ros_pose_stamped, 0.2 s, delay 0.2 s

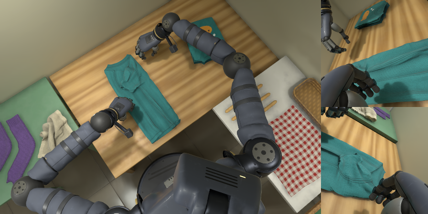R 657 -123 888, -1 0 -100, 17 99 0, 27, tips 15 27 123, 21 68 125, 4 70 125, -13 71 122, -28 73 109. L 448 75 892, -1 0 -100, -56 83 0, 30, tips 15 -24 124, 21 -69 125, 4 -70 125, -12 -70 122, -28 -72 109. Base. Camera 145 68 1990, 23 -12 -96, -43 -90 0
right_pose: {position: {x: 0.6574, y: -0.1235, z: 0.8882}, orientation: {x: -0.086, y: -0.996, z: 0.000, w: 0.006}}
right_gripper: {position: 0.0269}
right_thumb: {thumb_x: 0.0153, thumb_y: 0.0270, thumb_z: 0.1234}
right_index: {index_x: 0.0211, index_y: 0.0677, index_z: 0.1249}
right_middle: {middle_x: 0.0039, middle_y: 0.0701, middle_z: 0.1249}
right_ring: {ring_x: -0.0128, ring_y: 0.0705, ring_z: 0.1219}
right_little: {little_x: -0.0281, little_y: 0.0727, little_z: 0.1093}
left_pose: {position: {x: 0.4481, y: 0.0752, z: 0.8924}, orientation: {x: 0.294, y: -0.956, z: 0.000, w: 0.006}}
left_gripper: {position: 0.0301}
left_thumb: {thumb_x: 0.0146, thumb_y: -0.0244, thumb_z: 0.1244}
left_index: {index_x: 0.0210, index_y: -0.0694, index_z: 0.1252}
left_middle: {middle_x: 0.0042, middle_y: -0.0696, middle_z: 0.1253}
left_ring: {ring_x: -0.0123, ring_y: -0.0702, ring_z: 0.1219}
left_little: {little_x: -0.0278, little_y: -0.0721, little_z: 0.1087}
base: {forward: 0.0000, left: 0.0000, turn_left: 0.000}

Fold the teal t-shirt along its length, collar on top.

right_pose: {position: {x: 0.6808, y: -0.0922, z: 0.8848}, orientation: {x: -0.179, y: -0.984, z: -0.002, w: 0.013}}
right_gripper: {position: 0.0305}
right_thumb: {thumb_x: 0.0146, thumb_y: 0.0236, thumb_z: 0.1243}
right_index: {index_x: 0.0211, index_y: 0.0690, index_z: 0.1249}
right_middle: {middle_x: 0.0039, middle_y: 0.0696, middle_z: 0.1249}
right_ring: {ring_x: -0.0128, ring_y: 0.0709, ring_z: 0.1219}
right_little: {little_x: -0.0280, little_y: 0.0732, little_z: 0.1093}
left_pose: {position: {x: 0.5484, y: 0.0754, z: 0.8884}, orientation: {x: 0.366, y: -0.930, z: 0.002, w: 0.011}}
left_gripper: {position: 0.0303}
left_thumb: {thumb_x: 0.0147, thumb_y: -0.0241, thumb_z: 0.1248}
left_index: {index_x: 0.0210, index_y: -0.0697, index_z: 0.1253}
left_middle: {middle_x: 0.0042, middle_y: -0.0693, middle_z: 0.1258}
left_ring: {ring_x: -0.0123, ring_y: -0.0702, ring_z: 0.1220}
left_little: {little_x: -0.0278, little_y: -0.0720, little_z: 0.1087}
